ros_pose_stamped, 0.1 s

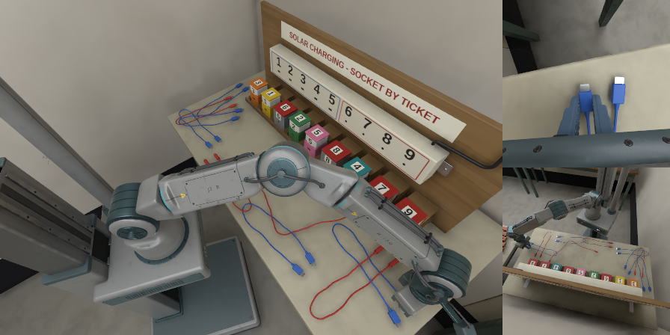R 645 -340 21, 1 -9 -100, -98 -19 0, 16. Base. Camera 314 -368 784, 7 60 -80, 96 -25 -10
pose: {position: {x: 0.6450, y: -0.3399, z: 0.0214}, orientation: {x: 0.772, y: -0.634, z: 0.034, w: 0.031}}
gripper: {position: 0.0158}
base: {forward: 0.0000, left: 0.0000, turn_left: 0.000}

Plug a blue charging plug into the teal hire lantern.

pose: {position: {x: 0.6354, y: -0.3117, z: 0.0366}, orientation: {x: 0.815, y: -0.577, z: 0.035, w: 0.027}}
gripper: {position: 0.0000}
base: {forward: -0.0001, left: 0.0000, turn_left: 0.000}
